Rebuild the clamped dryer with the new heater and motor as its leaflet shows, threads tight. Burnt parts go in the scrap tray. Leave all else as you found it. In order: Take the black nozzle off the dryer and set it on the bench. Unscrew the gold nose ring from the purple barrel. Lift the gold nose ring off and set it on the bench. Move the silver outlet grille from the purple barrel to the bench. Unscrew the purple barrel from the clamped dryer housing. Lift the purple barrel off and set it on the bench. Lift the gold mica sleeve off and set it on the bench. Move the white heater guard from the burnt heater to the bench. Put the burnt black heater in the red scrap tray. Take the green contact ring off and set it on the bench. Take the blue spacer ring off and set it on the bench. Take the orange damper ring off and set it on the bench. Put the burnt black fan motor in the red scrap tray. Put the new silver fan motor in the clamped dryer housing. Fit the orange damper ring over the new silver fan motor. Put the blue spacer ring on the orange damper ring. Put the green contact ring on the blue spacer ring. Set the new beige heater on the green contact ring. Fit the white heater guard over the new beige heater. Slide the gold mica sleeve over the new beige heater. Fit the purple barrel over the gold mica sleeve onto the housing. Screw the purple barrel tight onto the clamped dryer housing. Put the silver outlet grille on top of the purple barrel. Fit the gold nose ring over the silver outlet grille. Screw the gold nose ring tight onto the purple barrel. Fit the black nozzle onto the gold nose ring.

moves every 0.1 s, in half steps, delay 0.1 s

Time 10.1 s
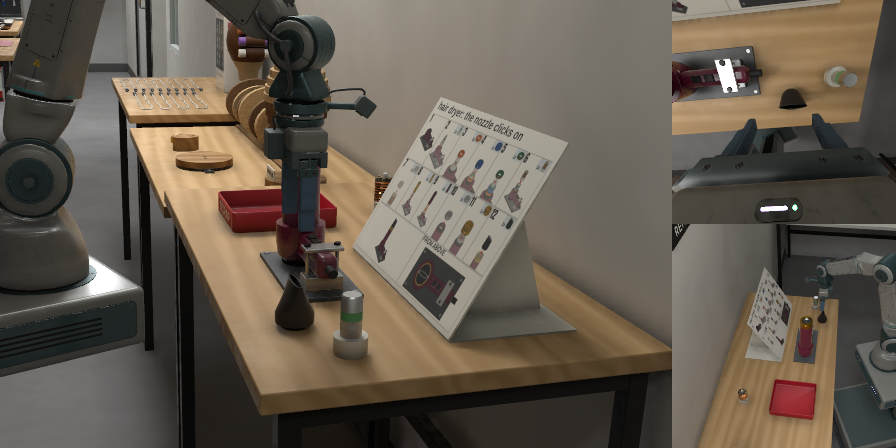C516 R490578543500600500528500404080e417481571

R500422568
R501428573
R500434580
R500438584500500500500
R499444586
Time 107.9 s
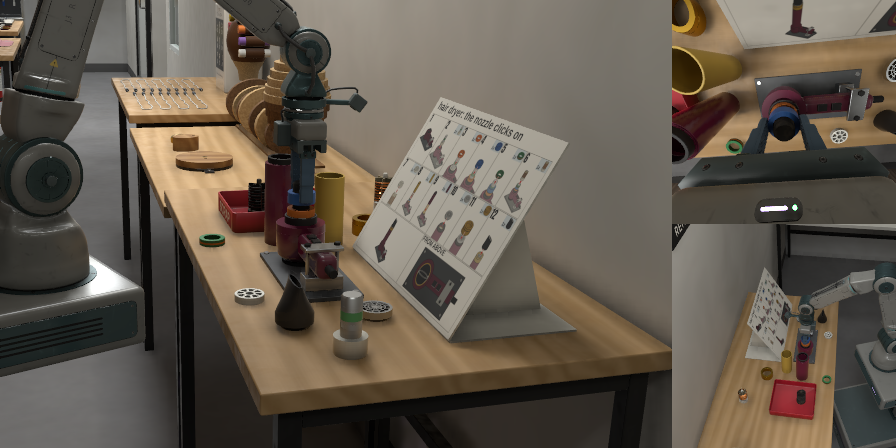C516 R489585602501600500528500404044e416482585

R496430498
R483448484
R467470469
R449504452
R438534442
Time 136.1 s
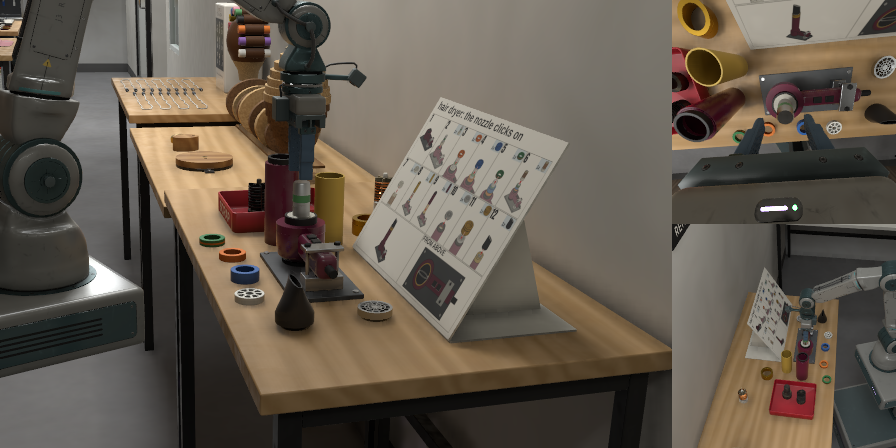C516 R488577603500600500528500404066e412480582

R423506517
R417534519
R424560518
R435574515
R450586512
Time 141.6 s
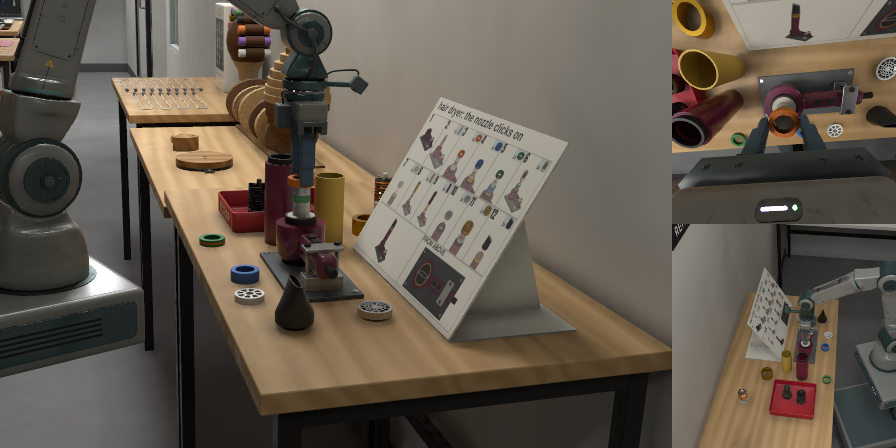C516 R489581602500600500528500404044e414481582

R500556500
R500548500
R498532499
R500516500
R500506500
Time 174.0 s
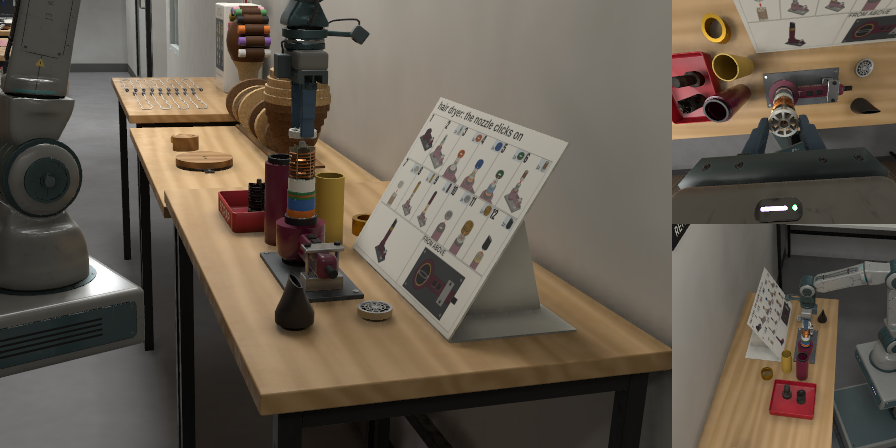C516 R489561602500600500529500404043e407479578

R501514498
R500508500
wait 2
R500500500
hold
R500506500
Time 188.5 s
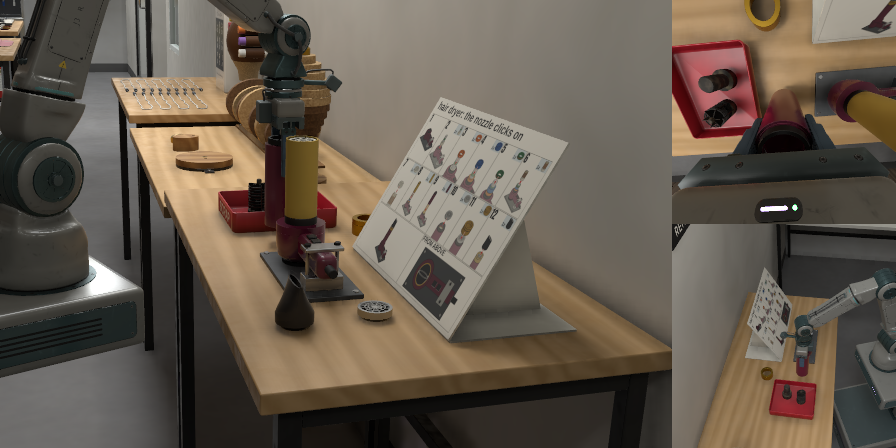C516 R479581635500600500529500404059e414483591

R505398487
R507398479
R508400472
R511404463
R515410456
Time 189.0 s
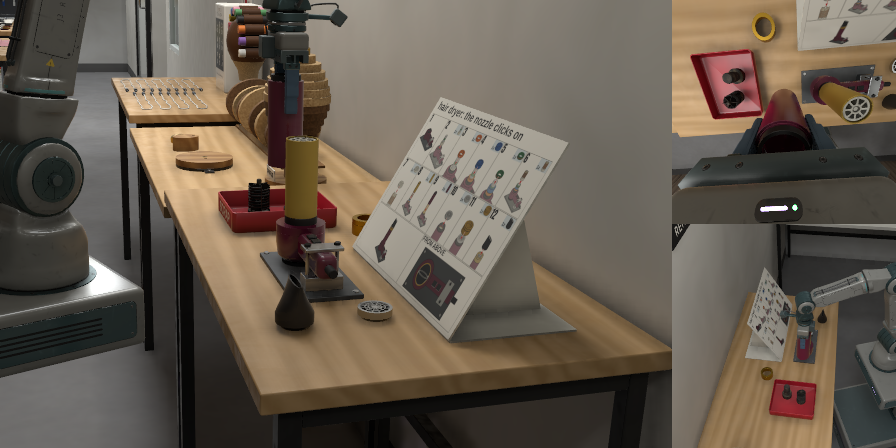C516 R481554630500600500529500404059e407480583

R518420441
R521432427
R525456416
R526480414
R521502432
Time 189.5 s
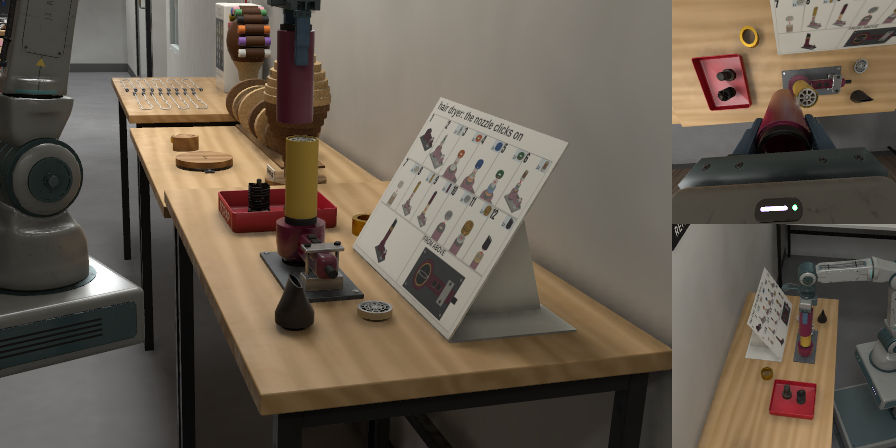C516 R486534611500600500529500404059e405479577

R514516453
R506514476
hold
R500500500
hold
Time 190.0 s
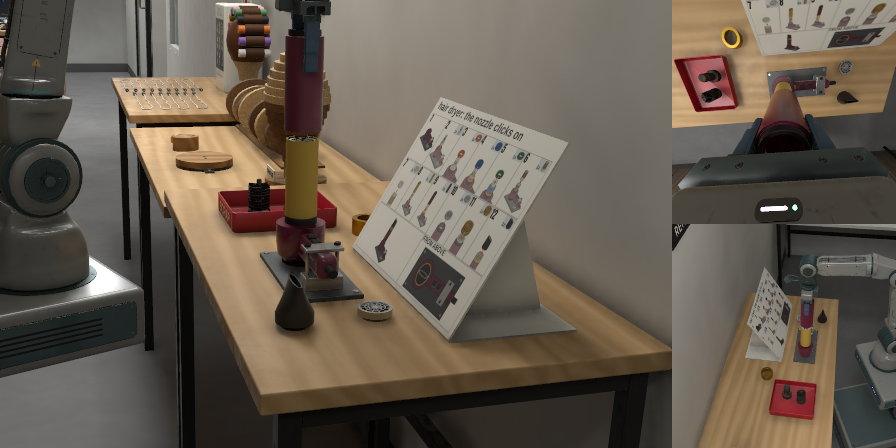C516 R489536602500600500529500404059e405479576

hold
hold
R500512500
R500522500502500501500
R498522499
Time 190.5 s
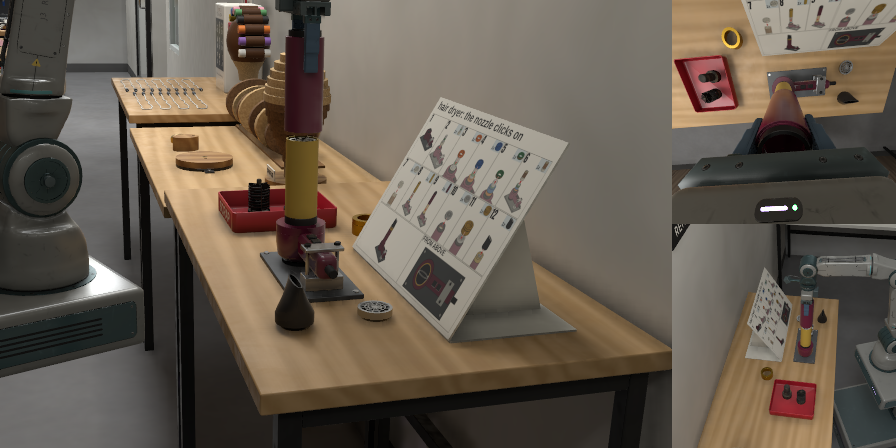C516 R489537602500600500529500404059e405479576

R498516499
R500508500
hold
hold
hold
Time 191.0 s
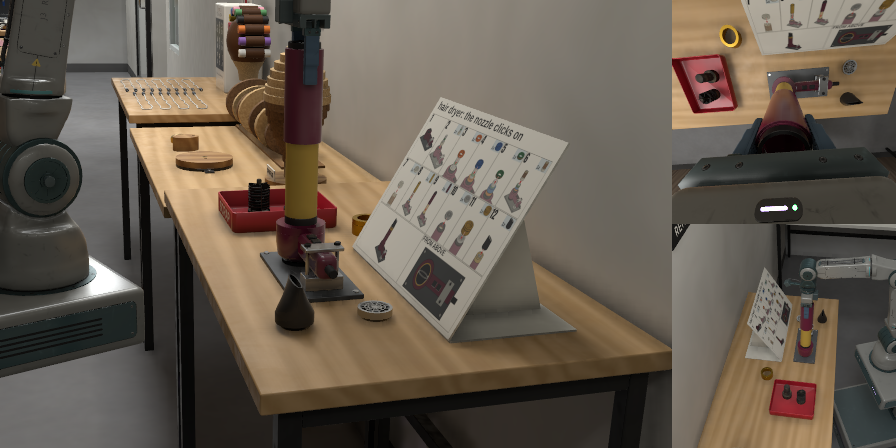C516 R489540602500600501529501404059e405479576

R500524500
R500550500
R500566500
R500572500
R500576500
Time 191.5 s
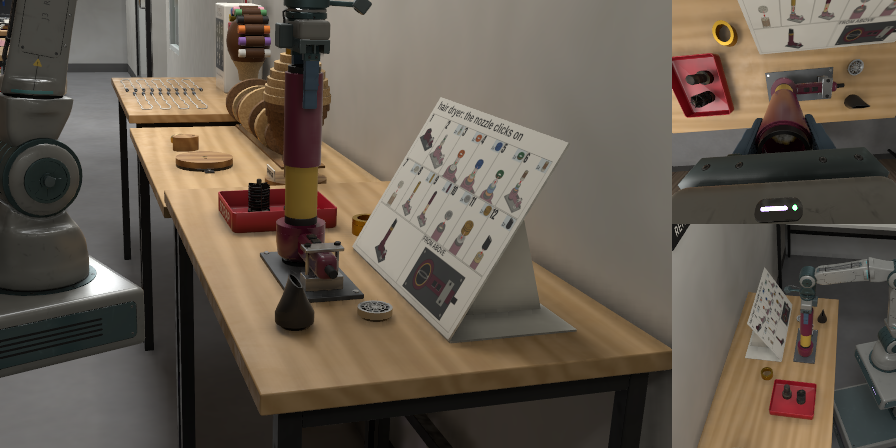C516 R489552602500600501529501404059e406479577

R500576500
R500566500
R500552500
R498530499
hold
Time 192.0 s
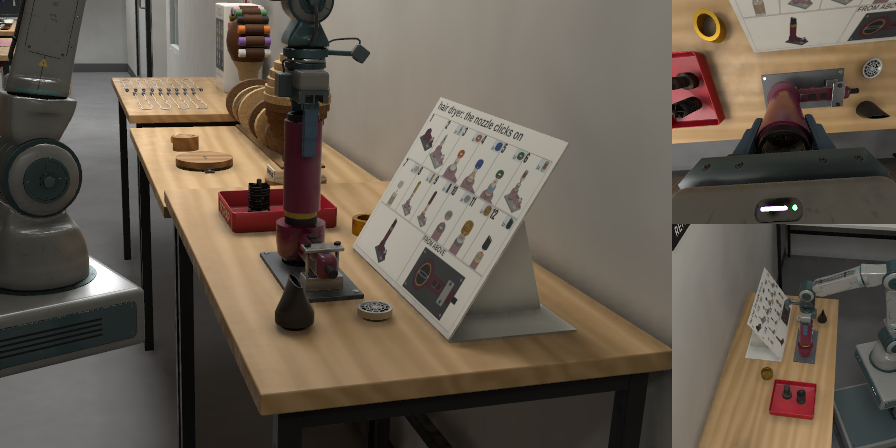C516 R489569602500600501529501404059e409480579

hold
hold
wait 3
R502502501
R501506503
R499510502
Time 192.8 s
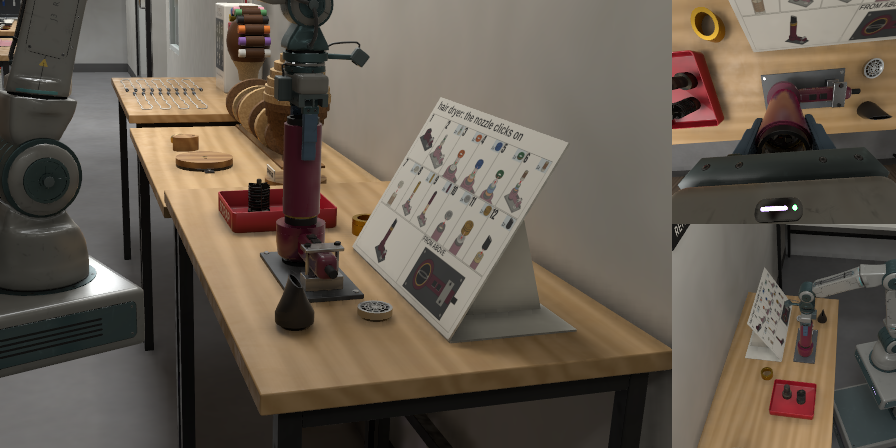C516 R489570602500600501529501404059e410480580

R500512500
R500508500
hold
hold
R500502500
R500504500500508500500
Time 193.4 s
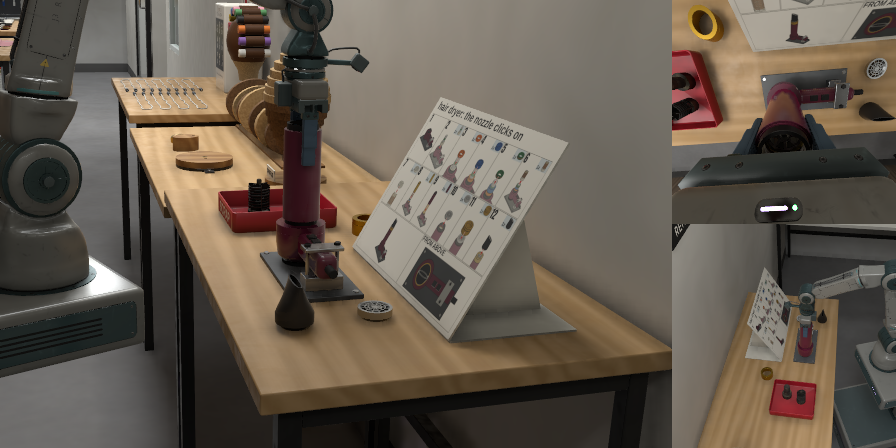C516 R489572602500600501529501404059e411480580

R500502500500542500500
R502502501500578500500
R502502501500594500500
R500502500500598500500
R500502500500598500500
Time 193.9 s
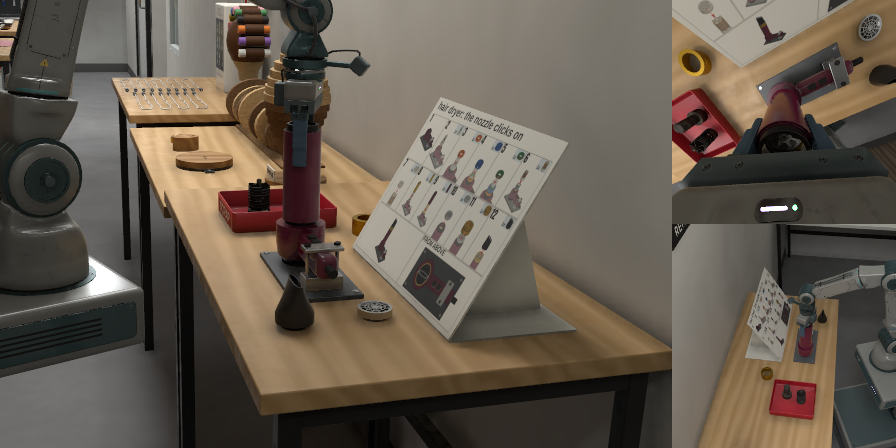C516 R489572602500600501481501402059e411480581

R500502500500598500500
R500502500499600502500
R500502500499600502500
R500502500499598502500
R500502500499598502500
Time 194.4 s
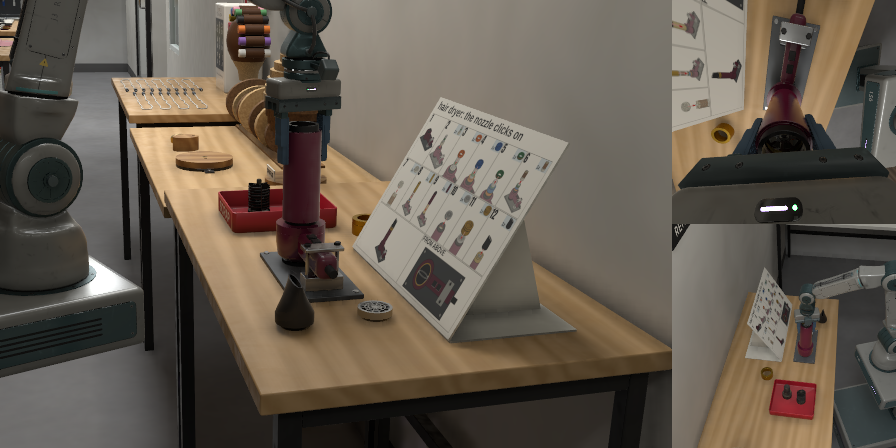C516 R489572602500600501410501456059e410480581

R500502500499598502500
R500502500499598502500
R502502501499598502500
R502502501499600502500
R502502501499600502500
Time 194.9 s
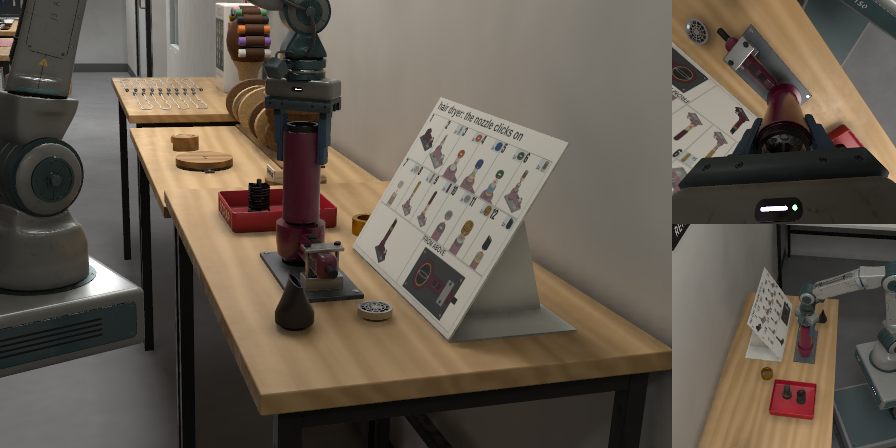C516 R489572602501600501410500545059e410480582

R502502501499592502500
R502502501501556503500
R502502501501520503500
hold
hold
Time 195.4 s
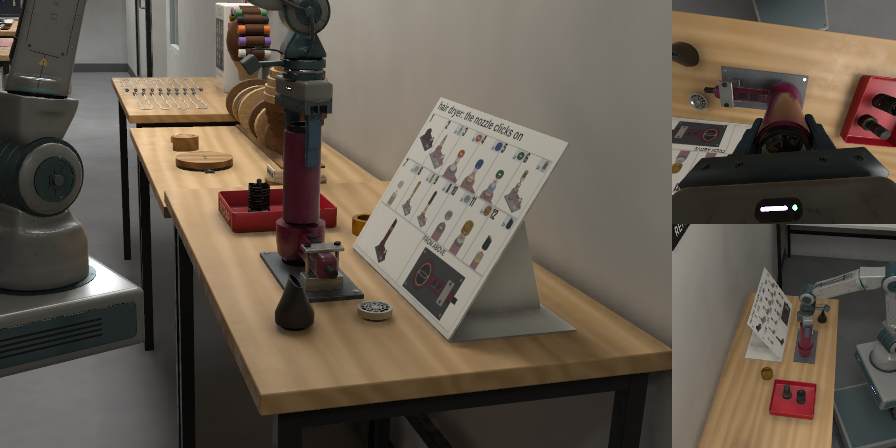C516 R489572602501600501454500589059e409480583

R502500501500500500500
hold
hold
hold
R500500500500500500500
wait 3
R500500500500500500515
hold
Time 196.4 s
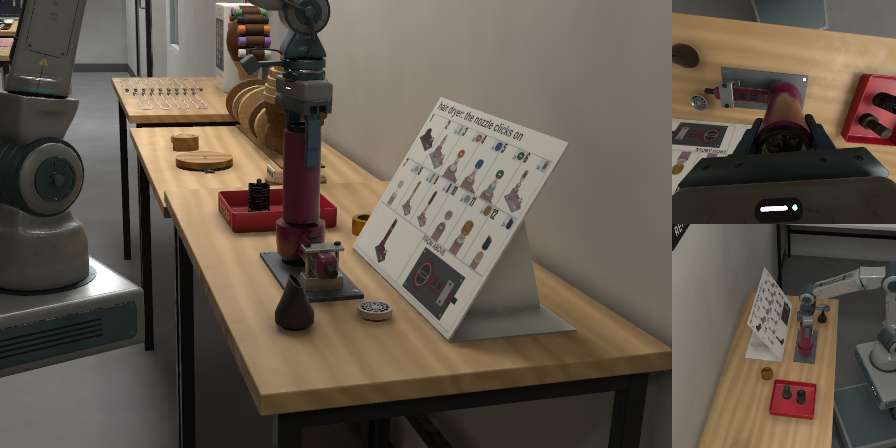C516 R489572602501600501455500589064e409480582

hold
R500500500501472503500
R502502501501430503500
R502502501500404500500
R500500500500396500500
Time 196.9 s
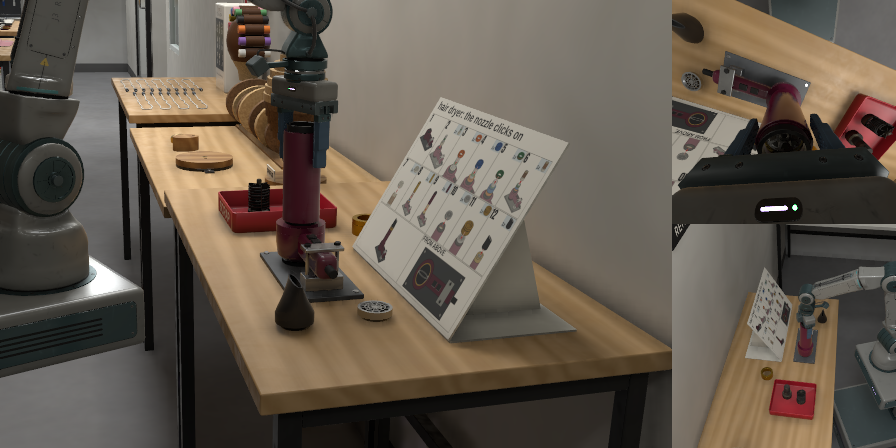C516 R489573602500600501428499569074e410480583

R498500499500396500500
R501500498500396500500
R500500500500396500500
R500500500502396501500
R500500500502396501500
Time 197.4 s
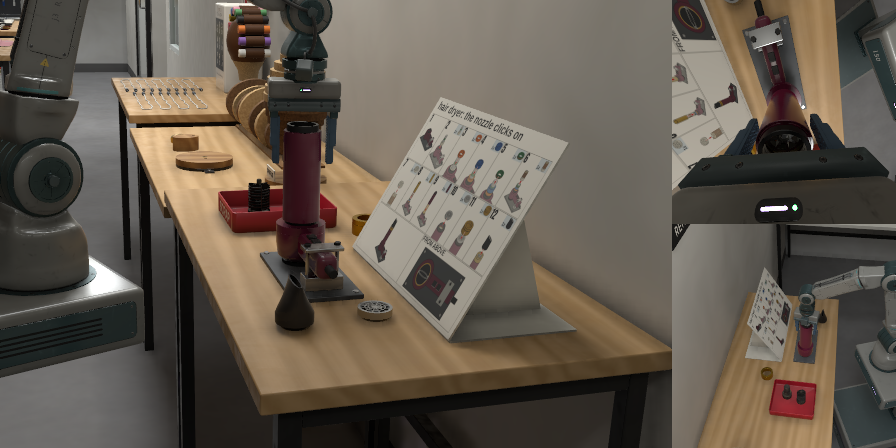C516 R489573602500600500402500479074e410480582

R500500500500396500500
R500500500501396498500
R500500500500396500500
R500500500500396500500
R500500500500396500500
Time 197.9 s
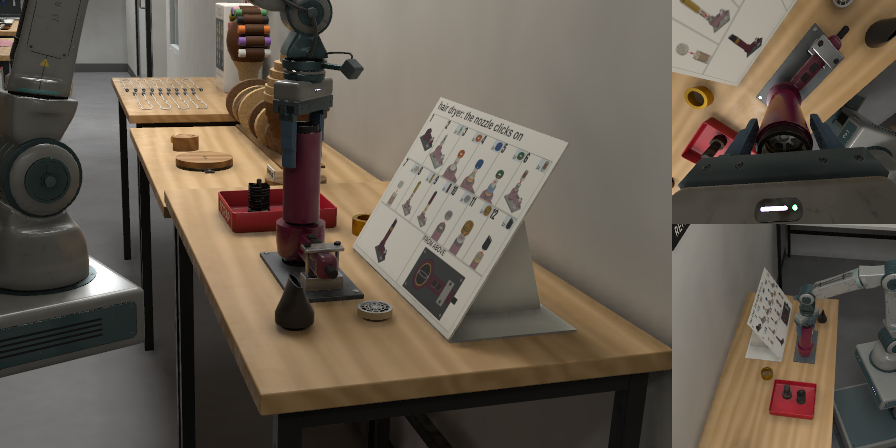C516 R489573602500600501472501404074e411480580

R500500500500396500500
R500498500500396500500
R500500500502396501500
R500500500502396501500
R500500500500396500500
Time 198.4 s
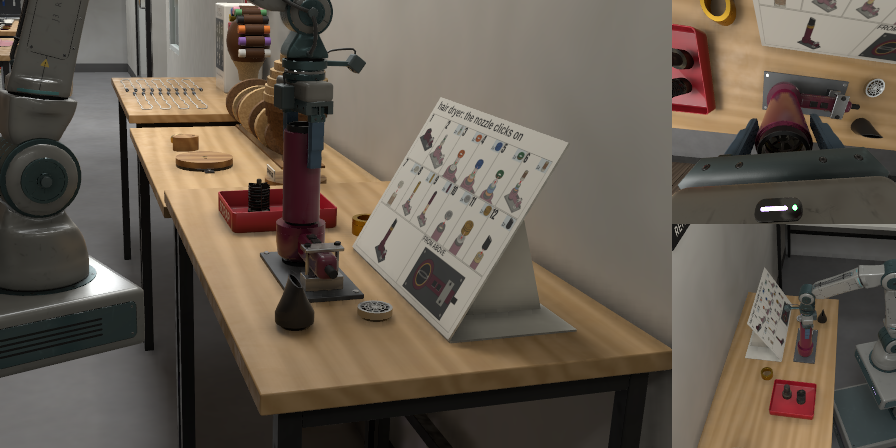C516 R489573602500600501556501417074e411480580

R500500500500396500500
R500500500500398500500
R500500500501398498500
R500500500501396498500
R500500500500396500500
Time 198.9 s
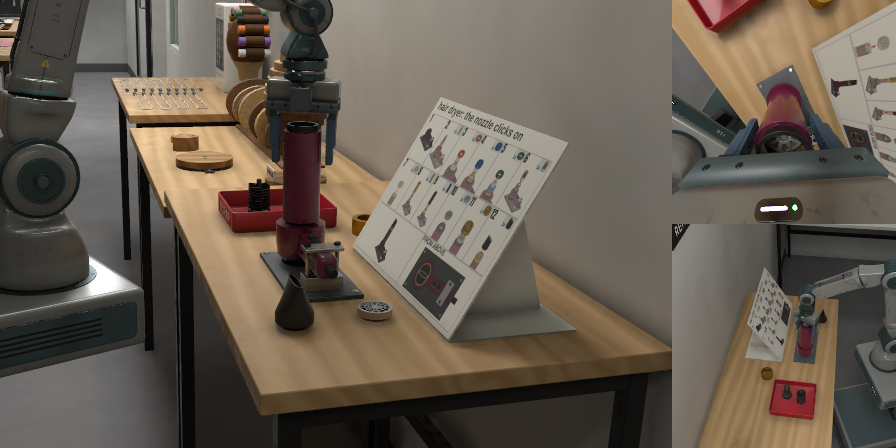C516 R489573602500600501600500499074e411480579

R500500500500396500500
R500500500500396500500
R500498500500396500500
R500500500500396500500
R500500500502396501500
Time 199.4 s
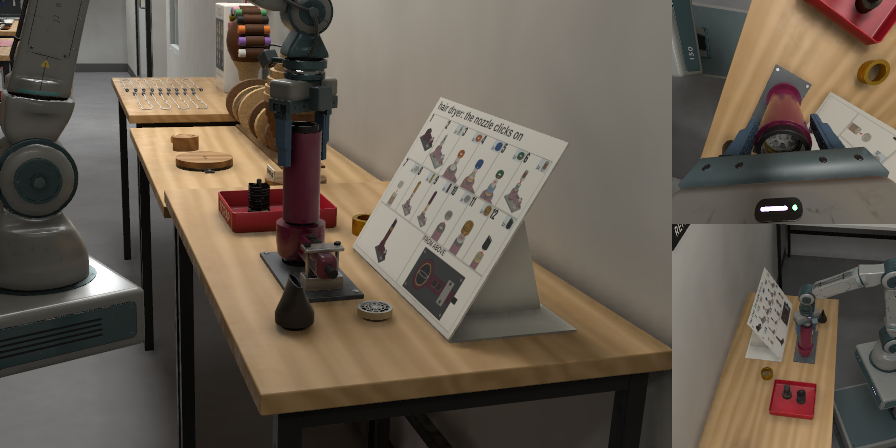C516 R489572602500600500557500582074e411480578

R501500498502396501500
R500500500500424500500
R500500500501466498500
hold
R500500500500500500478
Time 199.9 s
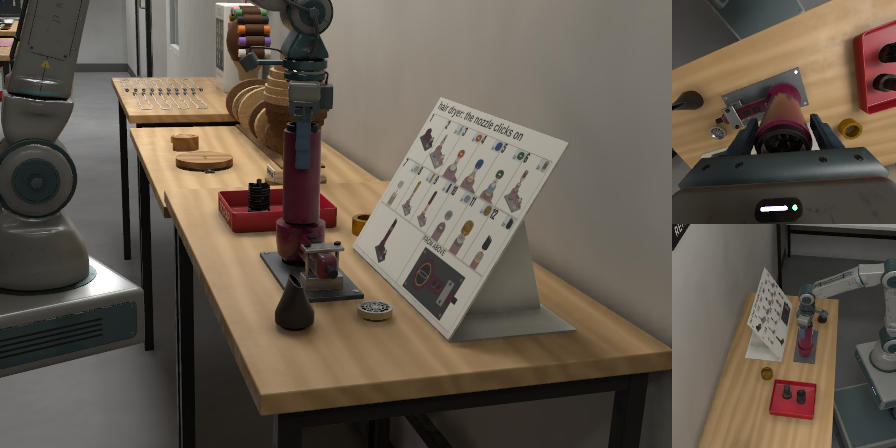C516 R489573602500600501496499600074e411480577

R500500500
hold
hold
R500500500500500500492
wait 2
R500500500500546500500
R500500500500592500500
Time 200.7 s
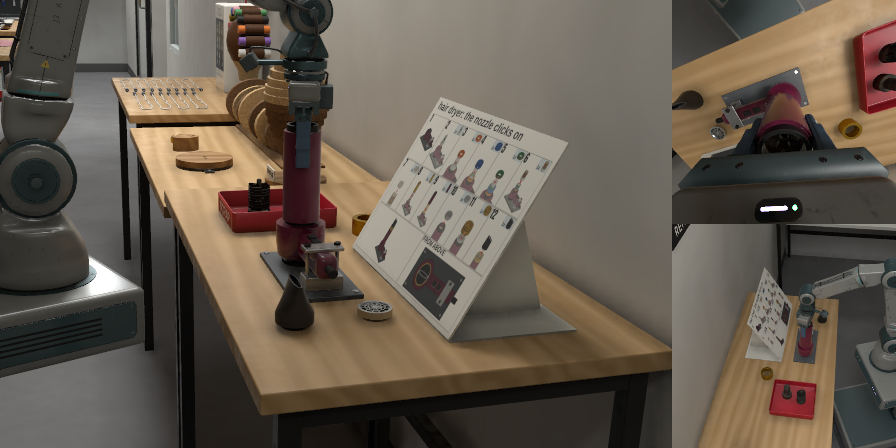C516 R489573602500600501510499600059e411480578

R500500500499610502500
R500500500499612502500
R499500502499612502500
R499500502499612502500
R499500502499610502500
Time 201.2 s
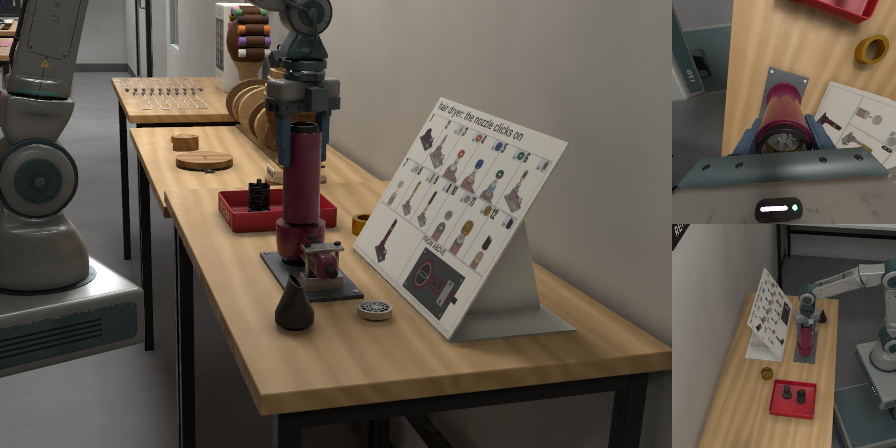C516 R489573602501600501586499551059e411480578

R499500502499610502500
R501500503499612502500
R501500503499612502500
R501500503499612502500
R501500503501612503500
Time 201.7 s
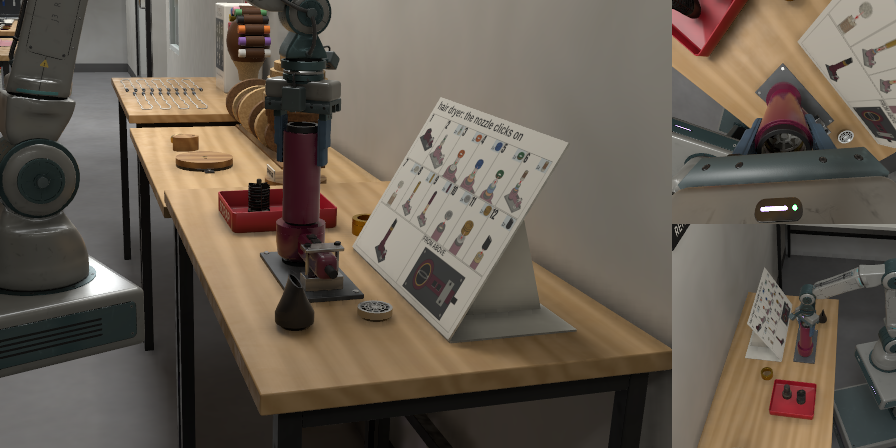C516 R489573602501600501588499452059e411480579

R501500503501612503500
R501500503501612503500
R502500501501612503500
R502500501501610503500
R502500501501610503500
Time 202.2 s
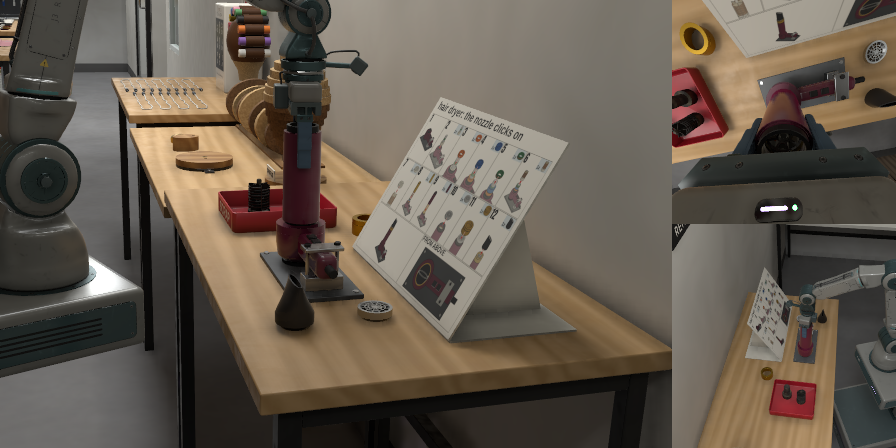C516 R489573602501600500503500400059e410480579

R502500501502612501500
R502500501502612501500
R502500501502612501500
R502500501502612501500
R502500501502612501500
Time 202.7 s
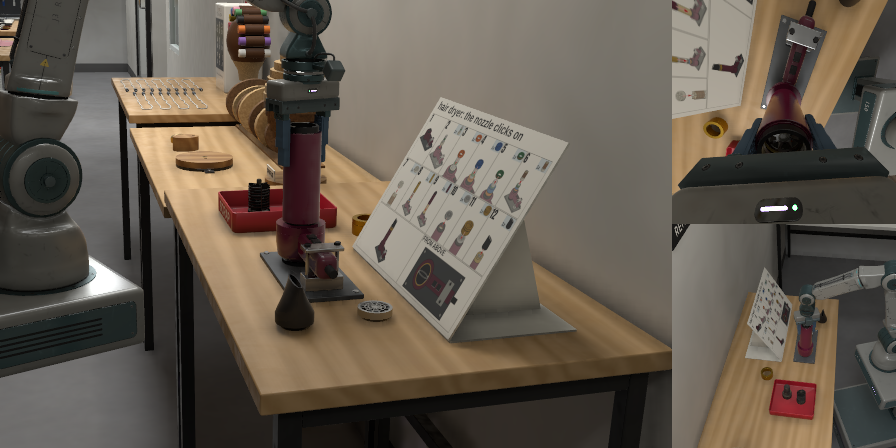C516 R489573602500600500415500447059e410480580

R502500501502612501500
R502500501500612500500
R500500500500612500500
R500500500500612500500
R500500500500610500500
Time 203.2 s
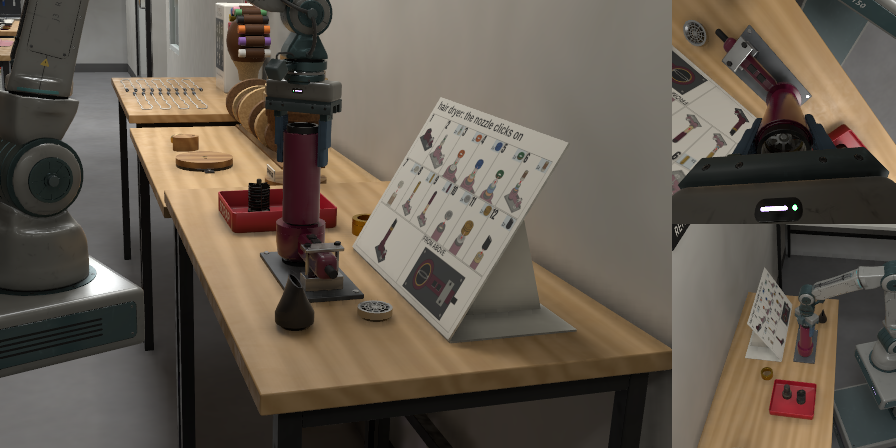C516 R489573602500600501412500547059e410480582

R500500500500604500500e496500512
R500498500500566500500
hold
hold
R500498500500500500500
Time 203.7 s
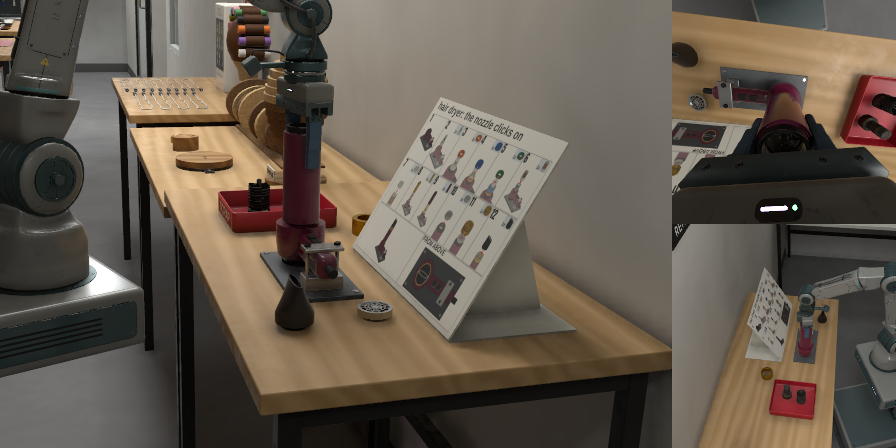C516 R489573602500600501454499589059e410480583

R500498500500500500515
hold
hold
hold
R500502500500492500500
R500500500500456500500
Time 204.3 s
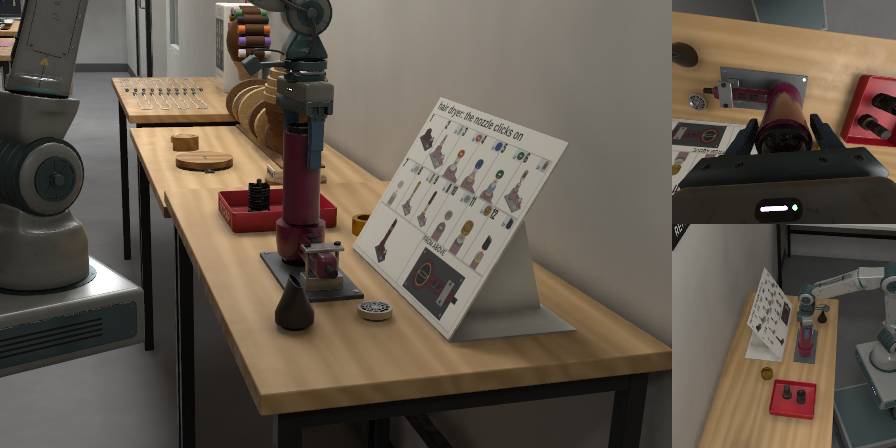C516 R489573602500600501454499589074e410480583

R500500500500418500500
R500500500500400500500
R500500500500398500500
R500500500502396501500
R500500500502396501500
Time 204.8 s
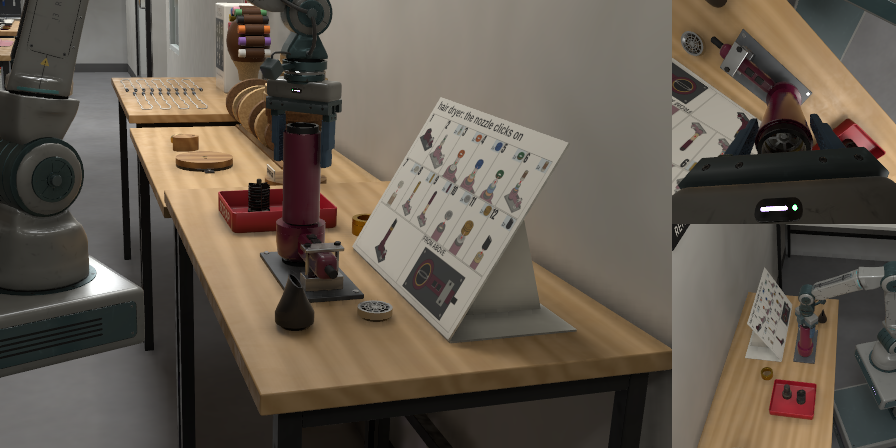C516 R489573602500600501408500538074e410480582

R500500500500396500500
R500500500500396500500
R498500499500396500500
R500500500500396500500
R500500500502396501500
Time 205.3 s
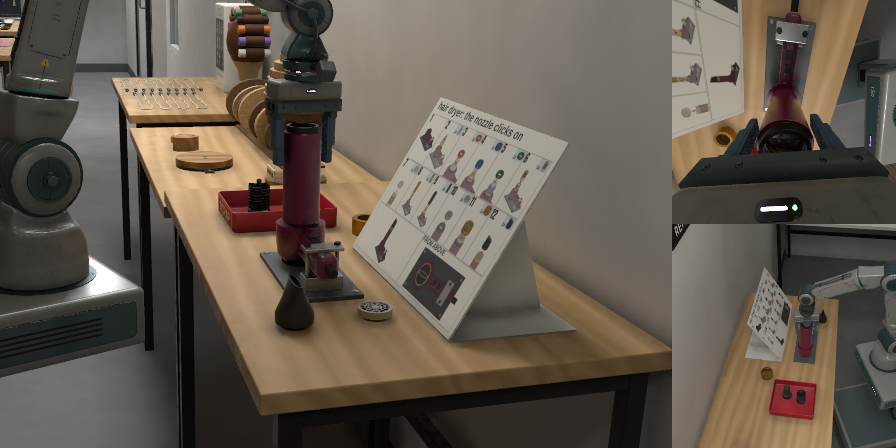C516 R489573602500600500423500437074e411480581

R500500500502396501500
R500500500501396498500
R500500500501396498500
R500500500500398500500
R500500500500398500500
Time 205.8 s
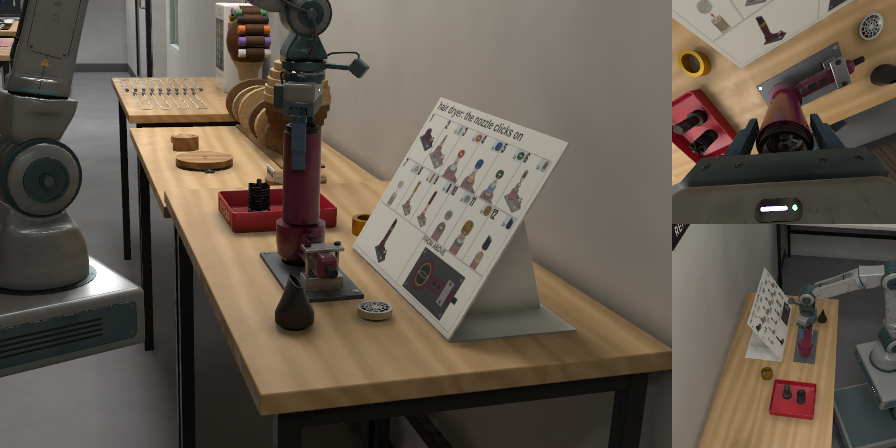C516 R489573602500600501499501400074e411480580

R500498500500396500500
R500498500500396500500
R501500498500396500500
R500500500500396500500
R500500500500396500500
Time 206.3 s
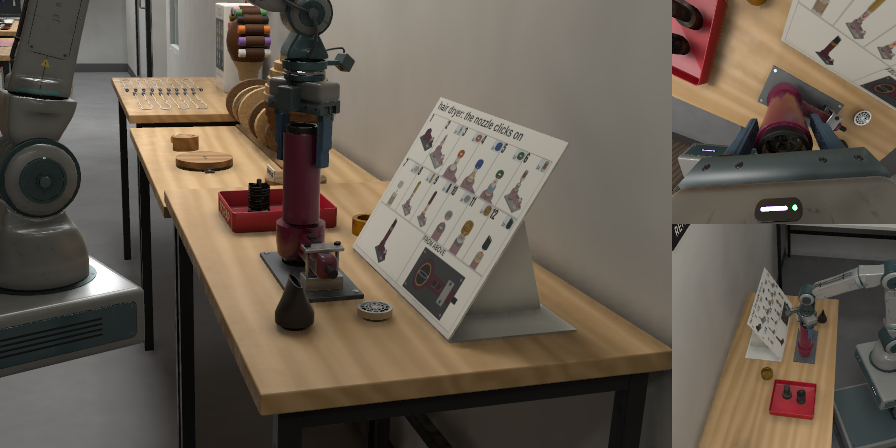C516 R489573602500600501582500443074e411480579

R500500500500396500500
R500500500500396500500
R500500500502396501500
R500500500502396501500
R500500500500396500500
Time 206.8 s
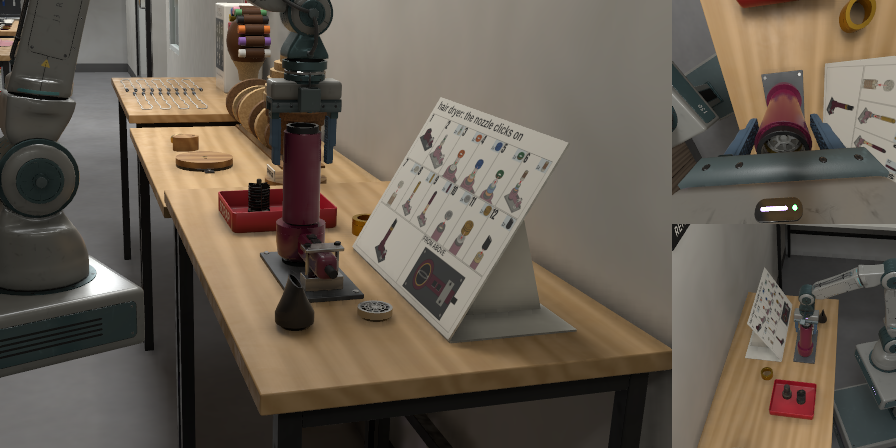C516 R489573602500600501593500536074e411480579

R500500500501396498500
R500500500501396498500
R501500498500396500500
R500500500500404500500
R500500500500440500500
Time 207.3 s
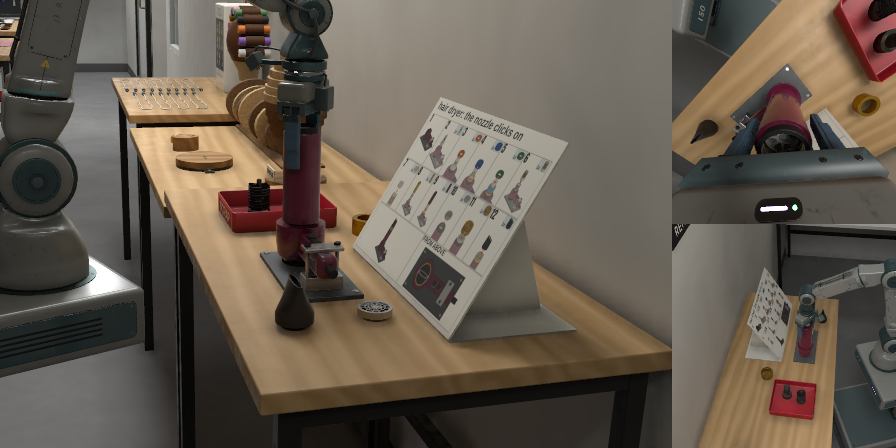C516 R489573602500600501523499597074e412480578

R500500500500478500500
R500500500
R500500500500500500477
hold
hold
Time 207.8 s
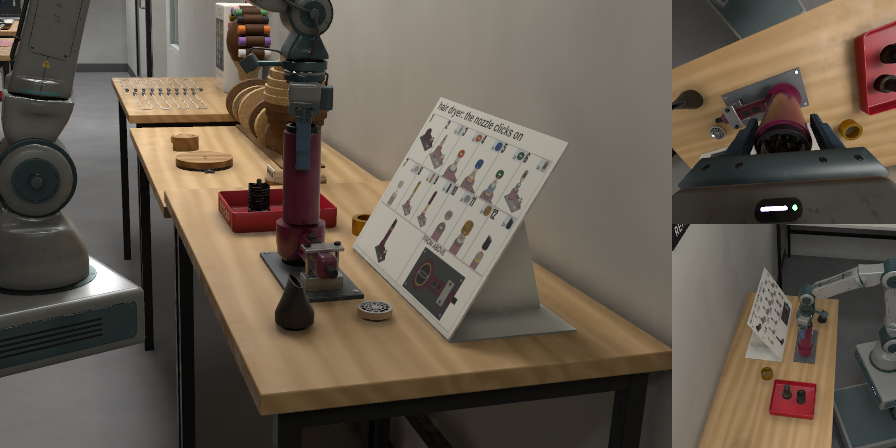C516 R489573602500600500496500600063e412480578

hold
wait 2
R499500502500548500500
R499500502500594500500
R499500502500610500500
R499500502500610500500
